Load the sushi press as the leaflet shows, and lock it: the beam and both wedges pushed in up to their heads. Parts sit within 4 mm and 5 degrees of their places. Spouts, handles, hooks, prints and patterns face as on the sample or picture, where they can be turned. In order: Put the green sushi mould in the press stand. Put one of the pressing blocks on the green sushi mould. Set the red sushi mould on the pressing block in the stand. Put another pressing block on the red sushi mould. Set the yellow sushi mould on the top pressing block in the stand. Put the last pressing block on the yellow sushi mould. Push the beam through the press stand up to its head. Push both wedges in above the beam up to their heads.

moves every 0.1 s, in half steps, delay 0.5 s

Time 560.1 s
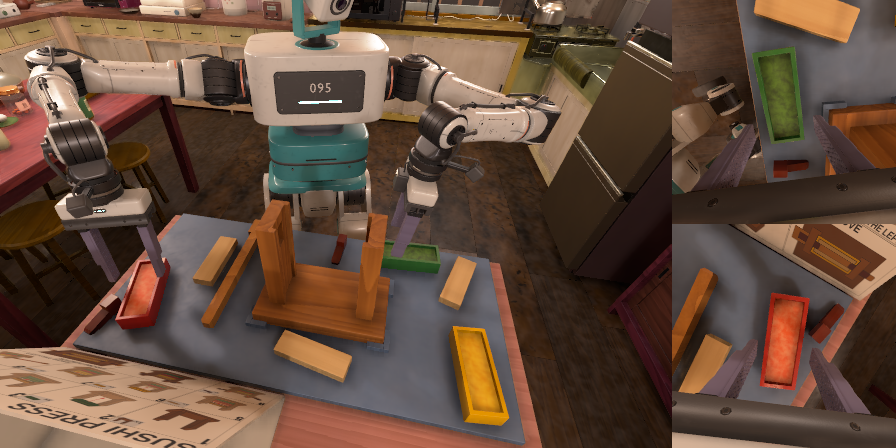C542 R408625350502599486401500483074e363554420 L537624377486599502488500401082e607572416

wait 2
L500512500
L500524500
L500534500
L500538500
L500532500
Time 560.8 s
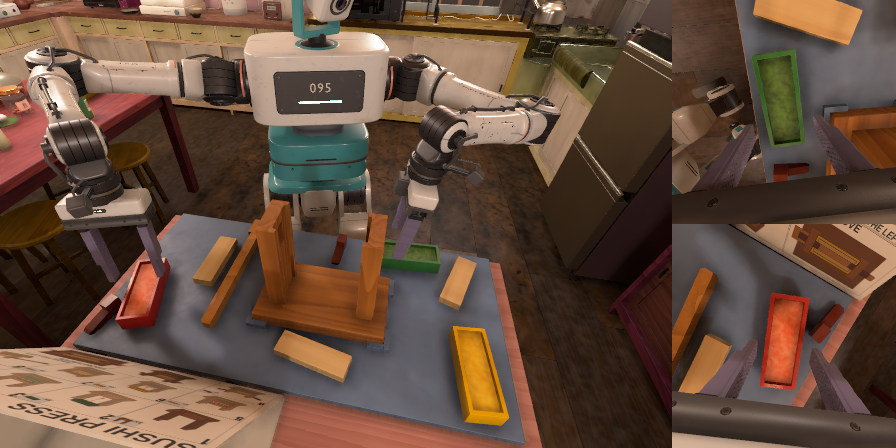C542 R408625350502599486401500484074e363554420 L537625377486599502488500401082e608573417

L500522500
L500512500
L500506500498500499464
hold
hold
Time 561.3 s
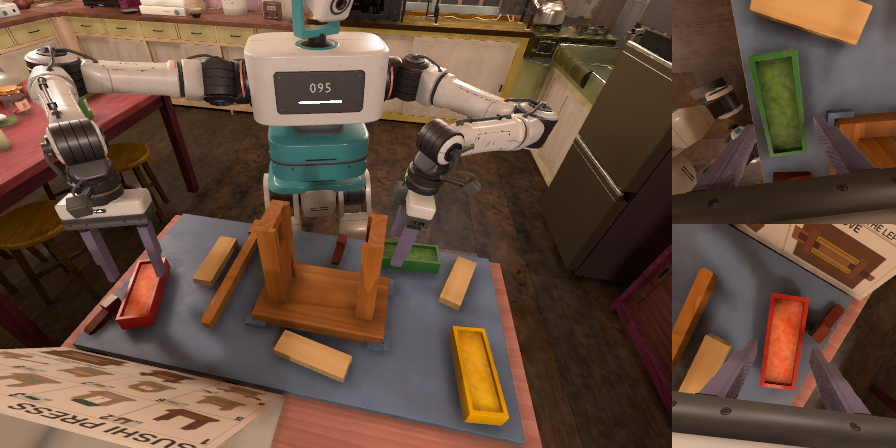C542 R408625350502599486401500483074e363554420 L538632376486599502488500401082e608576417

hold
hold
hold
L500496500
L500484500
